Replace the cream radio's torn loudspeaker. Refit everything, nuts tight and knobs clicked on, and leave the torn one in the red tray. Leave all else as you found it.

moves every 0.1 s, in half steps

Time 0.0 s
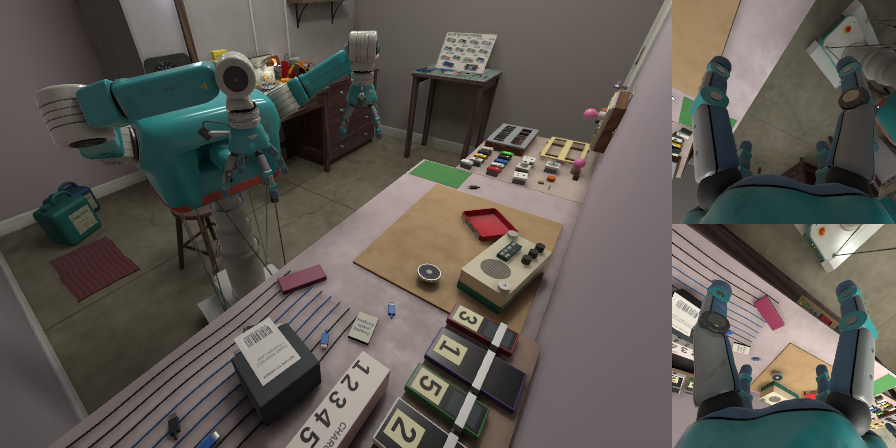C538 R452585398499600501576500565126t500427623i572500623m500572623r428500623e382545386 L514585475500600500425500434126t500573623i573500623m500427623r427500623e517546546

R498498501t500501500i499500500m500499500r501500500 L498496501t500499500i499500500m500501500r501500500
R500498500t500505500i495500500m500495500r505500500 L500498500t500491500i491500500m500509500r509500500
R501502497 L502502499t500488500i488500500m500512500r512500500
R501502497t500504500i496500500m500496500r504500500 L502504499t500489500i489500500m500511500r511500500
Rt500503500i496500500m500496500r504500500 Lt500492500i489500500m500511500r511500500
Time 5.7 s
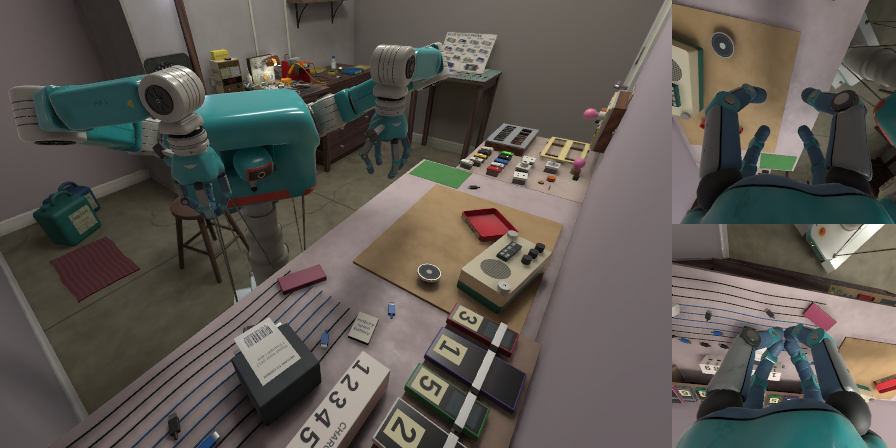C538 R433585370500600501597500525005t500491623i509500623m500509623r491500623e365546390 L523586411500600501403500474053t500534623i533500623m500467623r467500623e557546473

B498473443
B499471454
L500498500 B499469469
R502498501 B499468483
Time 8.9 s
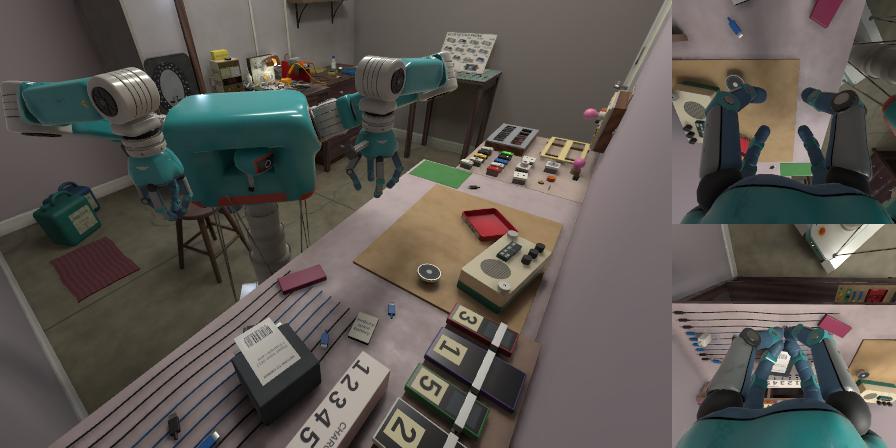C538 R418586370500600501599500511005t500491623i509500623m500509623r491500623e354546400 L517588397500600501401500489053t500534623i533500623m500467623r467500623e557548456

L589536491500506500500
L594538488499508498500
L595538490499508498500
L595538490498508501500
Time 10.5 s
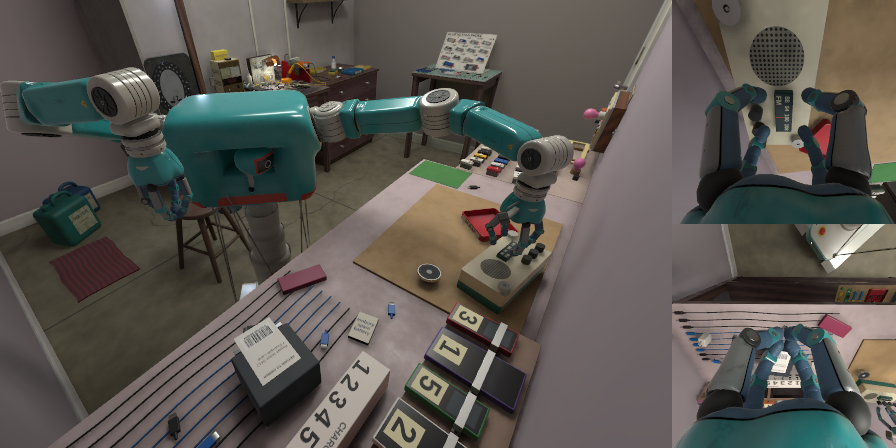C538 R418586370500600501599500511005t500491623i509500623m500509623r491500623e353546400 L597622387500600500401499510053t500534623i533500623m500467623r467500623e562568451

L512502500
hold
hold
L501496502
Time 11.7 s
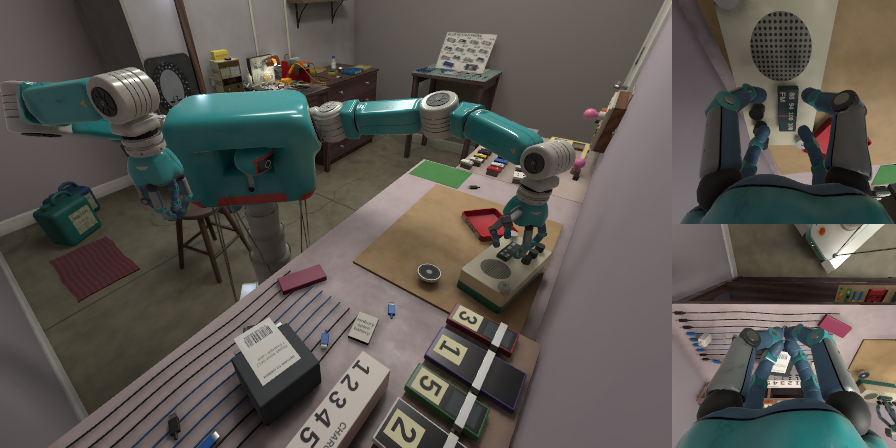C538 R418586370500600501599500511005t500491623i509500623m500509623r491500623e353546400 L599625388500600500401500511053t500534623i533500623m500467623r467500623e562569451

L504540514
L503534508e502504503
L499522503e501502497
hold
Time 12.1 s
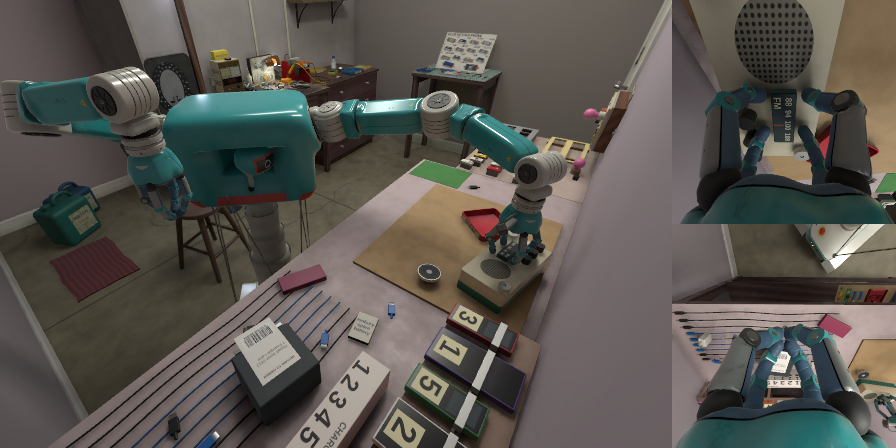C538 R417585370500600501599500511005t500491623i509500623m500509623r491500623e353546400 L599631390501600499401501510054t500534623i533500623m500466623r467500623e563570453

L501512502
L501512502502502503500
hold
hold
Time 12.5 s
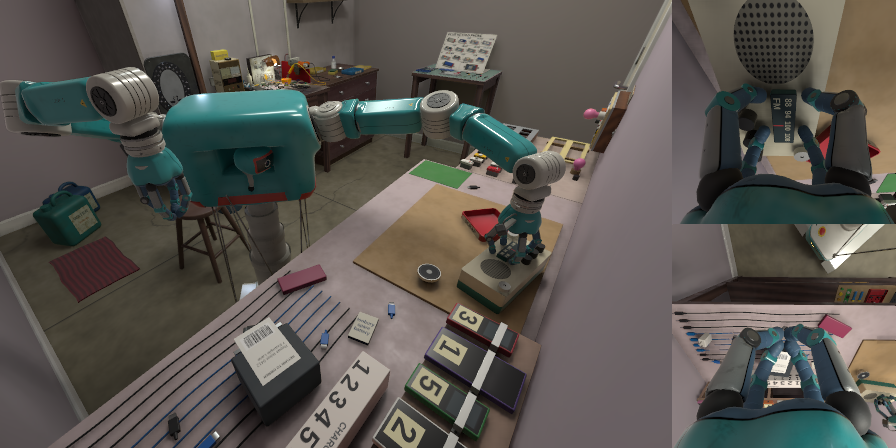C538 R417585370500600501599500511005t500491623i509500623m500509623r491500623e353546400 L599631390502600499401502511053t500534623i533500623m500467623r467500623e564570453

L501504502t500496500i495500500m500503501r505500500
L501496502t500488500i488500500m500511500r512500500
Lt500488500i488500500m500511500r512500500
Lt500496499i497500499m500504499r503500499
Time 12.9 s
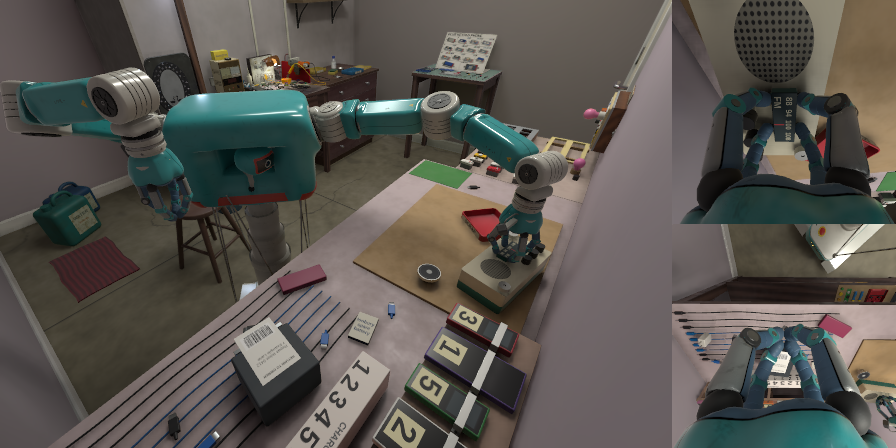C538 R418586370500600501599500511005t500491623i509500623m500509623r491500623e353546400 L599631390501600500401501511038t500526624i526500624m500474623r474500624e563570453

L498496501t500492496i487500494m500512495r514500494
Lt500484491i474500486m500524487r526500486
Lt500485493i476500488m500523489r524500488
L498492501t500485493i476500488m500522489r524500488
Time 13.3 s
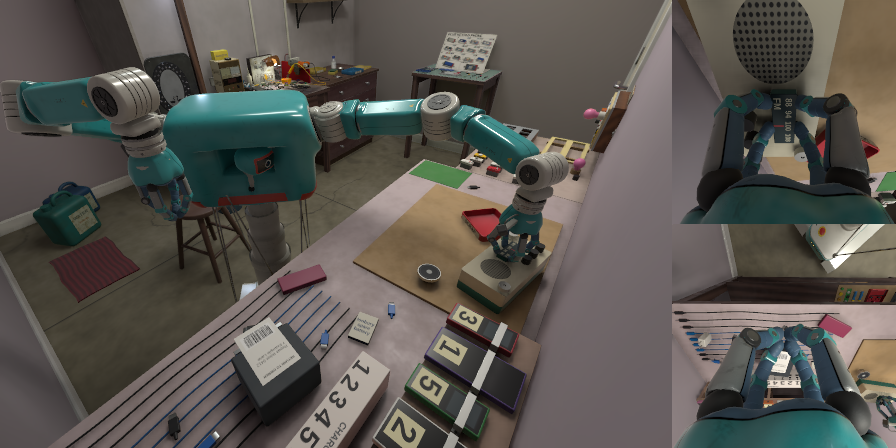C538 R418585370500600501599500511005t500491623i509500623m500509623r491500623e353546400 L599631390500600500401500511033t500524622i524500622m500476622r476500622e563570452

L498488501t500483491i473500485m500525487r527500485
L498484501t500481490i470500483m500527485r530500483
L499476503t500480489i469500481m500529483r531500481
L499468503
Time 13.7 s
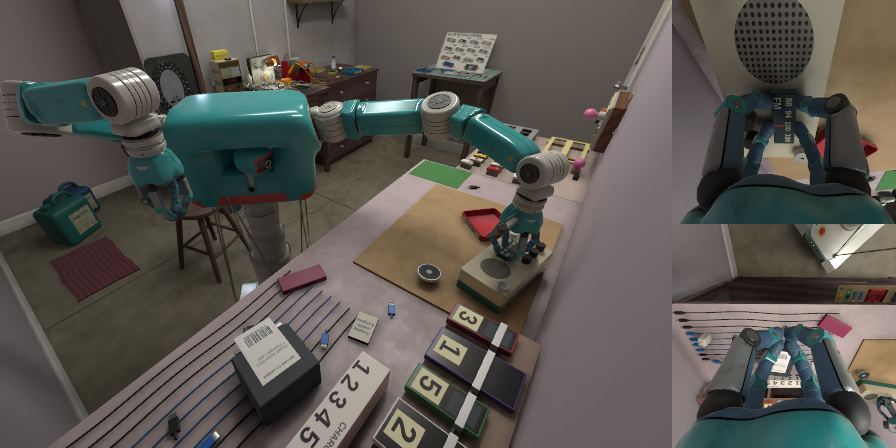C538 R418586370500600501599500511005t500491623i509500623m500509623r491500623e353546400 L599630390500600501401500511033t500523622i524500622m500477622r476500622e563570452

L499464503
L498460501
L499460503
L496464505
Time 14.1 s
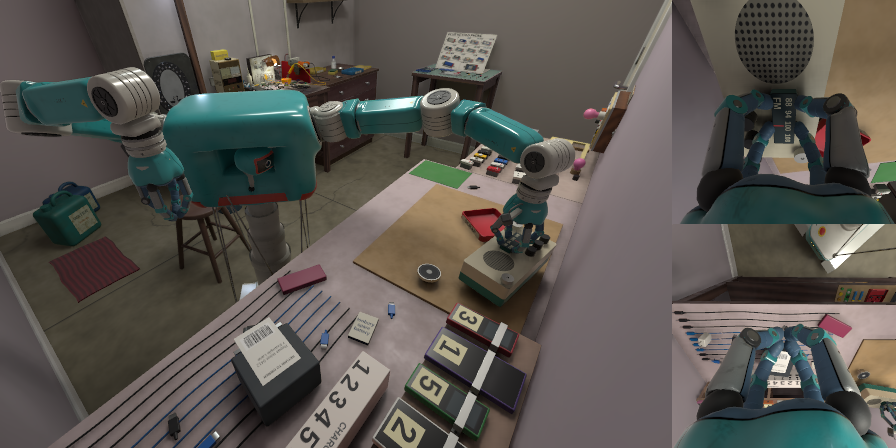C538 R418586370500600501599500511005t500491623i509500623m500509623r491500623e353546400 L599623390500600501401500511033t500523622i524500622m500477622r476500622e563568452

L486472516
L477478527
L467484537
L459488547
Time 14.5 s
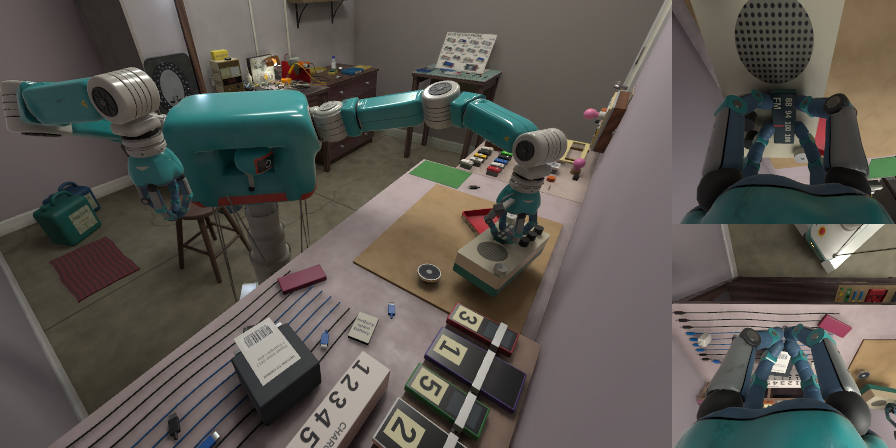C538 R418586370500600501599500511005t500491623i509500623m500509623r491500623e353546400 L595620395500600501401500511033t500523622i524500622m500477622r476500622e565564461

L455490552
L455490552
L455492552
L456492551
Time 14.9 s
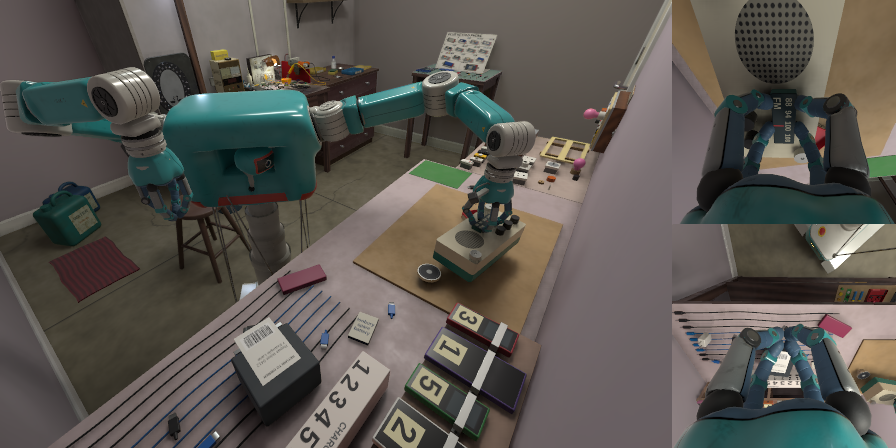C538 R418586370500600501599500511005t500491623i509500623m500509623r491500623e353546400 L585620405500600501401500511033t500523622i524500622m500477622r476500622e568562475

L456490551
L455490552
L455492552
L455492552
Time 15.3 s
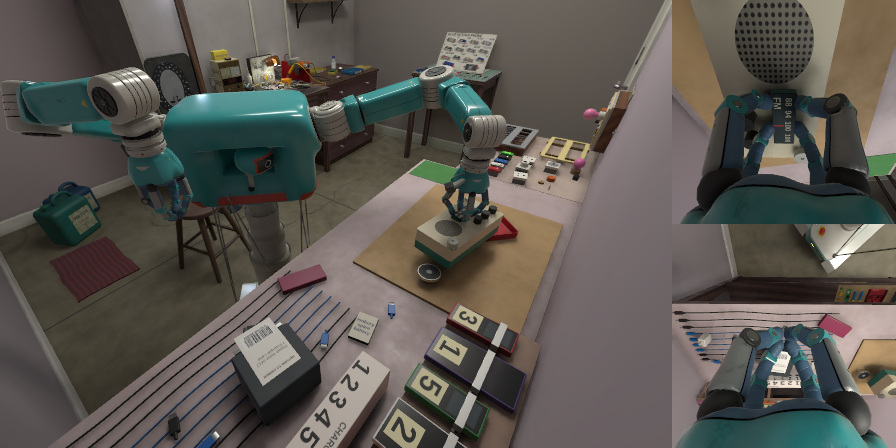C538 R418586370500600501599500511005t500491623i509500623m500509623r491500623e353546400 L576620416501600501401501511033t500523622i524500622m500477622r476500622e568560488

L456492551
L456492551
L456492551
L456492551e491506550
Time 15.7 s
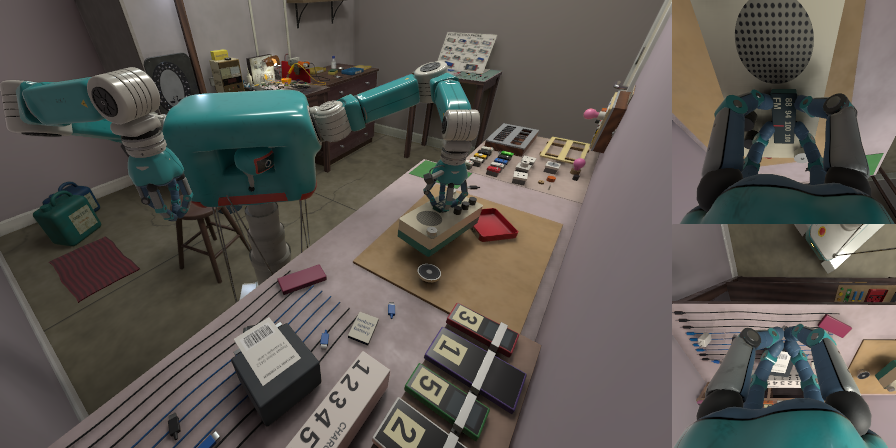C538 R418586370500600501599500511005t500491623i509500623m500509623r491500623e353546400 L567620427501600500401501511033t500523622i524500622m500477622r476500622e567560499

L460494546e492508543
L467498537e492506533
L480502524
L489508512
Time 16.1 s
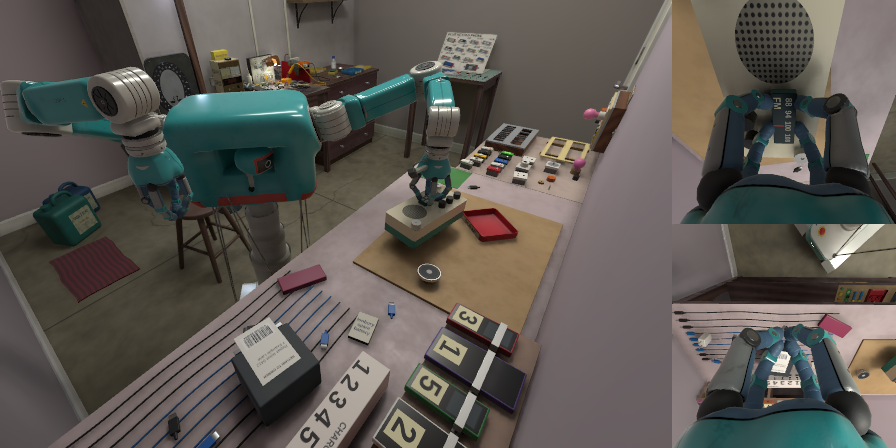C538 R418585370500600501599500511005t500491623i509500623m500509623r491500623e353546400 L560621435501600501401501511033t500523622i524500622m500477622r476500622e565561506

L496512505499498503500
L499512503
L498510501
L498512501
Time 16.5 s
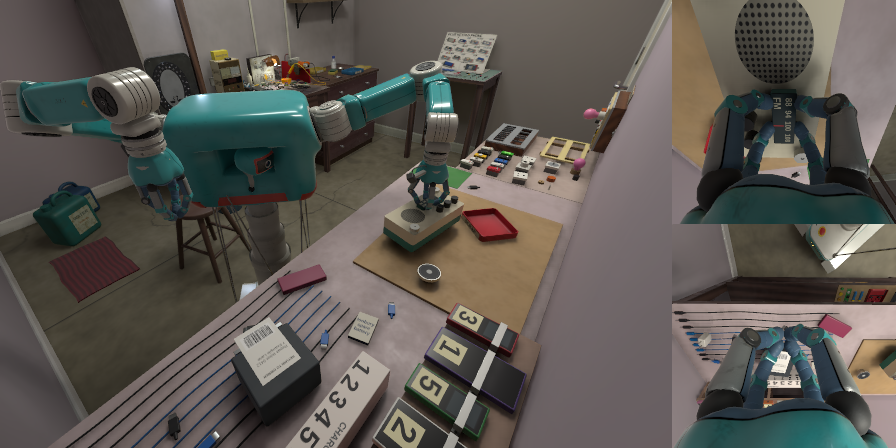C538 R418586370500600501599500511005t500491623i509500623m500509623r491500623e353546400 L559625435500600501401499511033t500523622i524500622m500477622r476500622e565561506

L499512503497500499500
L499512503
L498510501
L498510501
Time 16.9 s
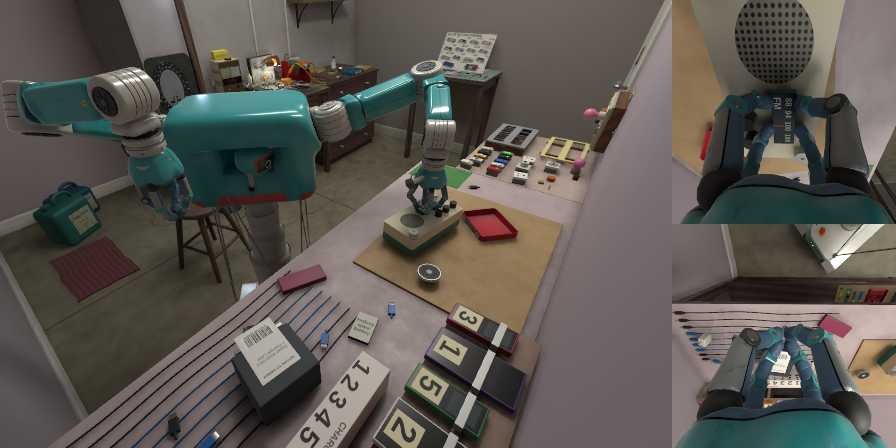C538 R418586370500600501599500511005t500491623i509500623m500509623r491500623e353546400 L560629435500600500401500510033t500523622i524500622m500477622r476500622e565561506

L499506503
L499500503
L498496501
hold
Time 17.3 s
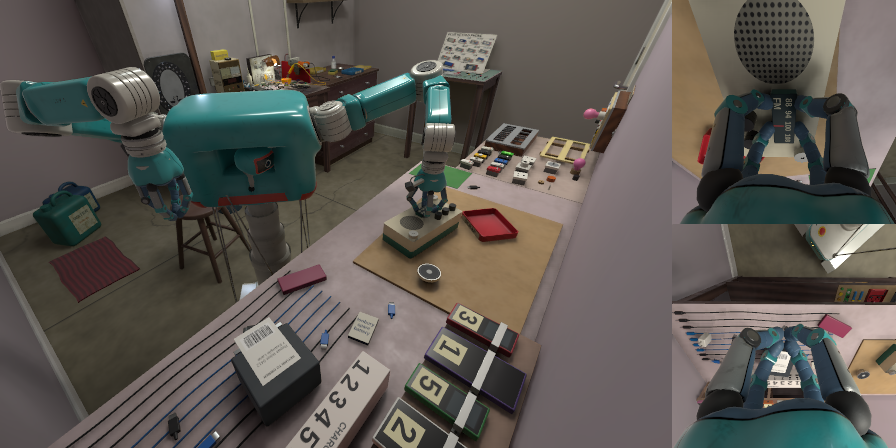C538 R418585370500600501599500511005t500491623i509500623m500509623r491500623e353546400 L560631435500600500401500510033t500523621i524500622m500477622r476500622e565561505

hold
hold
L498498501t500490495i483501492m500516493r517501492
L498496501t500501500i499500500m500501500r501500500
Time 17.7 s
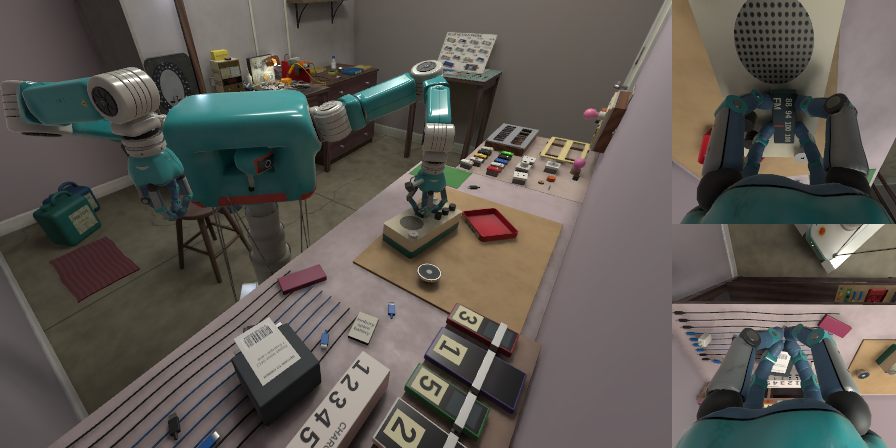C538 R418585370500600501599500511005t500491623i509500623m500509623r491500623e353546400 L559631435500600500401500510033t500523622i524500622m500476622r476500622e565561505

Lt500501500i501500500m500499500r499500500
L500494500t500502500i502500500m500497500r498500500
Lt500503500i503500500m500497500r497500500
Lt500506500i507500500m500494500r494500500
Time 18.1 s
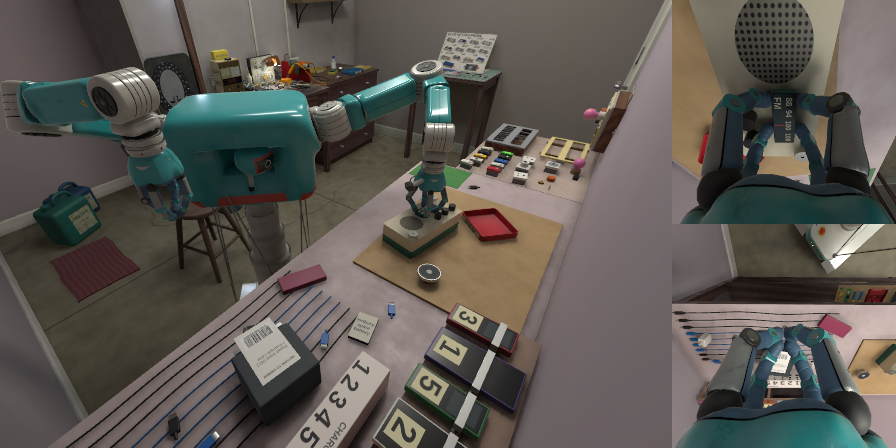C538 R418586370500600501599500511005t500491623i509500623m500509623r491500623e353546400 L559631435500600500401500511040t500527622i527500623m500473622r473500623e565561505

Lt500507501i508500500m500493501r493500500
Li506500500r494500500
Li503500500r497500500
hold
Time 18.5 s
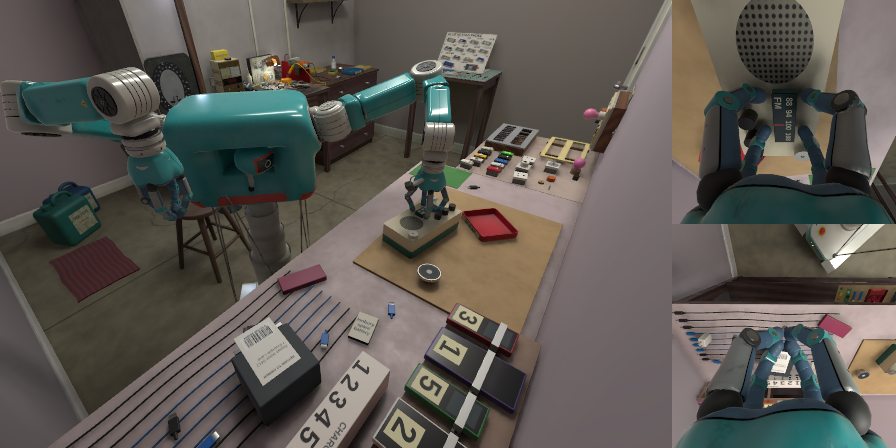C538 R417586370500600501599500511005t500491623i509500623m500509623r491500623e353546400 L559631435500600500401500511051t500533623i534500623m500469623r466500623e565561505

Lm500496500
hold
L501494502
L501488502m500496501
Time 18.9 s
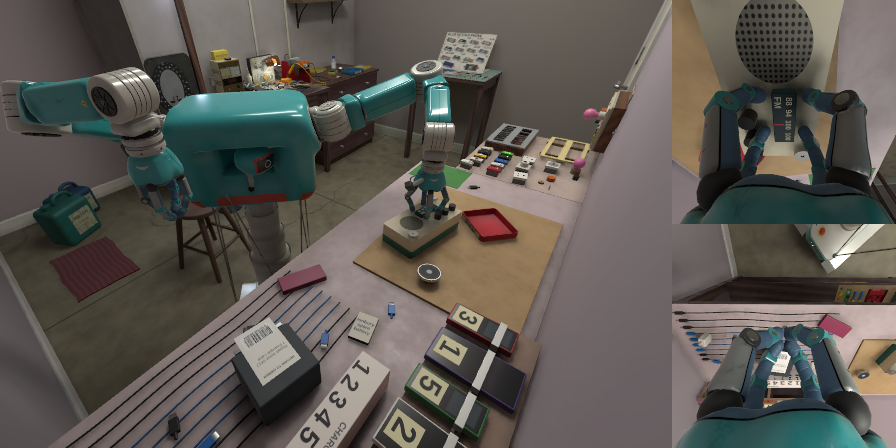C538 R417586370500600501599500511005t500491623i509500623m500509623r491500623e353546400 L559630435500600500401500511053t500534623i534500623m500467623r466500623e565561505

L497476499
L491462496m500500501
L474456488m500502500
L452458476
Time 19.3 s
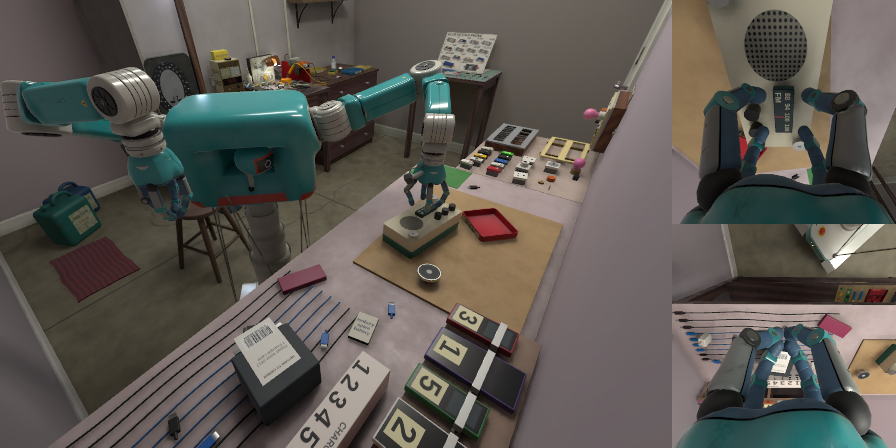C538 R418585370500600501599500511005t500491623i509500623m500509623r491500623e353546400 L557624434500600500401500510055t500534623i534500623m500465624r466500623e565561505

L435464465
L424468458
L417468455
L416468453501500502500
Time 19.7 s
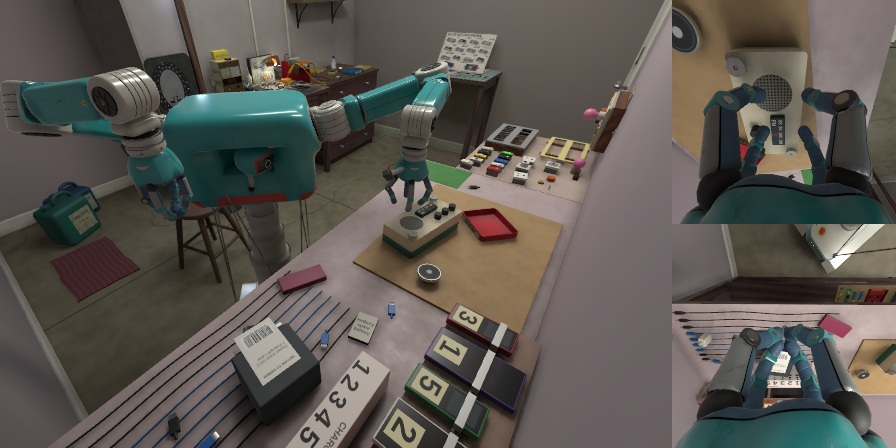C538 R418585370500600501599500511005t500491623i509500623m500509623r491500623e353546400 L541617425500600500401500511054t500534623i534500623m500466623r466500623e567559492

L417468455
L417468455
L419470457e485484412
L421470457500500500500e477478415
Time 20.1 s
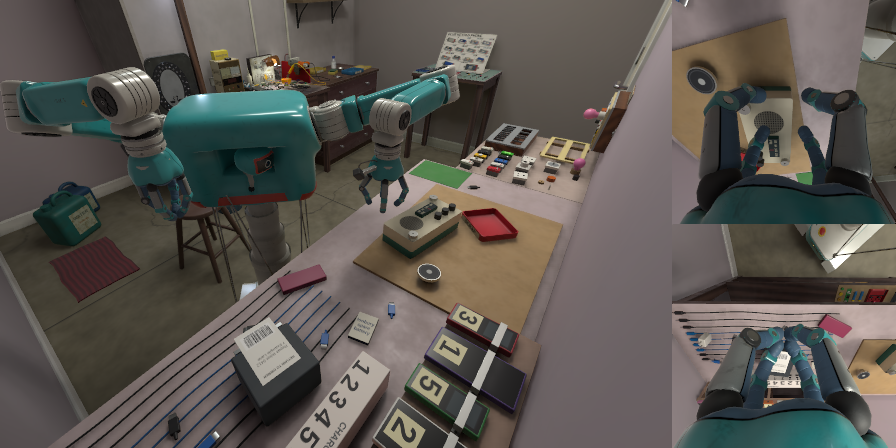C538 R418586370500600501599500511005t500491623i509500623m500509623r491500623e353546400 L523610414500600500401500511054t500534623i534500623m500466623r466500623e566557473

L435474465
L455482477
L474488488
hold
